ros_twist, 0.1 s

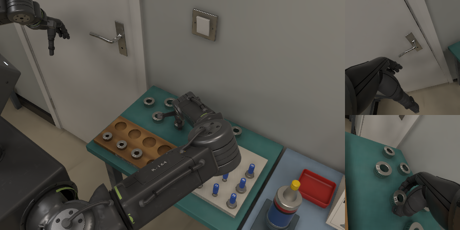R 605 -37 19, 0 0 -100, 76 65 0, 37, tips 12 13 105, 20 63 106, 5 63 106, -8 34 55, -18 33 50. L 461 351 266, -1 -1 -100, -92 -40 1, 81, tips 13 10 103, 18 -89 104, 3 -90 105, -11 -90 102, -24 -88 86. Base. Camera -6 -483 846, 55 43 -72, 61 -79 0

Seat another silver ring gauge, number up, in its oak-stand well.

right_twist: {linear: {x: 0.000, y: 0.000, z: 0.000}, angular: {x: 0.00, y: 0.00, z: 0.00}}
right_gripper: {position: 0.030}
right_thumb: {thumb_x: 0.000, thumb_y: 0.000, thumb_z: 0.000}
right_index: {index_x: 0.000, index_y: -0.021, index_z: 0.000}
right_middle: {middle_x: 0.000, middle_y: -0.019, middle_z: 0.000}
right_ring: {ring_x: 0.000, ring_y: 0.000, ring_z: 0.000}
right_little: {little_x: 0.000, little_y: 0.000, little_z: 0.000}
left_twist: {linear: {x: 0.000, y: 0.000, z: 0.000}, angular: {x: 0.00, y: 0.00, z: 0.00}}
left_gripper: {position: 0.081}
left_thumb: {thumb_x: 0.000, thumb_y: 0.000, thumb_z: 0.000}
left_index: {index_x: 0.000, index_y: 0.000, index_z: 0.000}
left_middle: {middle_x: 0.000, middle_y: 0.000, middle_z: 0.000}
left_ring: {ring_x: 0.000, ring_y: 0.000, ring_z: 0.000}
left_little: {little_x: 0.000, little_y: 0.000, little_z: 0.000}
cmd_vel: {linear: {x: 0.000, y: 0.000}, angular: {z: 0.00}}
